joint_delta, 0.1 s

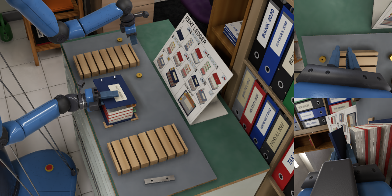R joints -52 -8 86 75 41 19, 473 61 119, 98 22 0, 0 1 -100, 22. L joints 29 20 83 0 -89 159, 548 472 78, 22 12 -97, 15 -99 -9, 22. Torso joints 803. Base. Camera 532 -982 1309, 5 66 -75, 100 -1 5

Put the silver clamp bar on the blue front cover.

R575471526451431541499 B500500500
